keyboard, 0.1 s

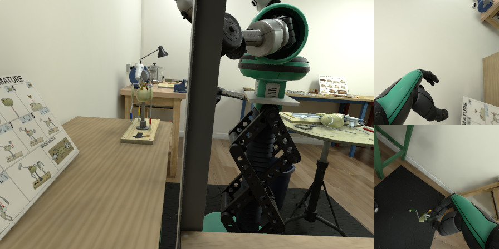R 169 395 1579, 22 97 8, -97 21 10, 4, tips 15 37 124, 24 56 126, 6 56 125, -10 43 56, -22 42 51. L -305 -174 695, -55 83 5, 55 41 -72, 72, tips 15 -2 124, 24 -88 126, 6 -90 125, -10 -40 66, -22 -39 59. Base. Camera 1190, 2 26 96, 100 -7 0

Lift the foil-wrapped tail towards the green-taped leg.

R> a2 r4 q3 x4 L> x20 thumb 0 -3 0 index 0 3 0 middle 0 4 0
